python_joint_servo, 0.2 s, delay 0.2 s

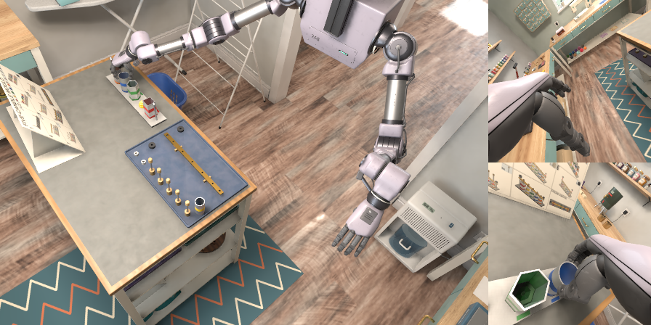R joints 33 41 34 16 -44 30, 482 -762 92, -1 -1 -100, 58 -82 0, 43, tips 15 18 124, 23 75 125, 5 76 125, -12 43 56, -28 40 51. L joints 32 28 98 28 -92 4, 593 425 292, 0 0 -100, -100 0 0, 96, tips 15 12 123, 26 -105 124, 5 -106 125, -16 -106 122, -40 -102 103. Torso joints 784. Base. Camera 1203 394 1292, -49 -30 -82, -62 78 9
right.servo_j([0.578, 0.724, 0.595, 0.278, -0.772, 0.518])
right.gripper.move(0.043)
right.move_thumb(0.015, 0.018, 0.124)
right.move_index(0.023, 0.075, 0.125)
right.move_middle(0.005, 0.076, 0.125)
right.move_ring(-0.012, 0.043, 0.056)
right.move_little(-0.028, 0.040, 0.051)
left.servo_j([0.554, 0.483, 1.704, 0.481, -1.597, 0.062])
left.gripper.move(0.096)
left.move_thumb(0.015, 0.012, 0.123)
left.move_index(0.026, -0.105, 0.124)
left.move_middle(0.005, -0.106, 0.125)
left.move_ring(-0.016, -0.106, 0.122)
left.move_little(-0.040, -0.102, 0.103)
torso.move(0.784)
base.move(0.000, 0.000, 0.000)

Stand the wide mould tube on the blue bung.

right.servo_j([0.557, 0.729, 0.627, 0.283, -0.790, 0.531])
right.move_thumb(0.015, 0.017, 0.124)
right.move_index(0.023, 0.076, 0.125)
right.move_middle(0.005, 0.076, 0.126)
right.move_ring(-0.012, 0.043, 0.055)
right.move_little(-0.027, 0.040, 0.051)
left.servo_j([0.555, 0.483, 1.704, 0.481, -1.599, 0.062])
